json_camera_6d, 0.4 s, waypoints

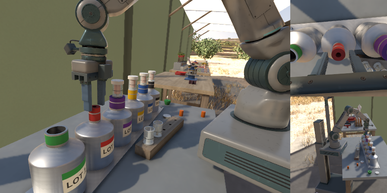R -142 20 439, -7 96 28, 35 -23 91, 47. Base. Camera 338, 6 -96 -27
{"arm": {"position": [-0.142, 0.020, 0.439], "rotation": [-0.932, -0.165, 0.322, 0.354, -0.234, 0.905], "gripper": 0.047}, "base": [0.000, 0.000, 0.000]}

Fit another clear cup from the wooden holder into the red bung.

{"arm": {"position": [-0.066, 0.003, 0.440], "rotation": [-0.971, -0.126, 0.204, 0.230, -0.254, 0.940], "gripper": 0.047}, "base": [0.000, 0.000, 0.000]}
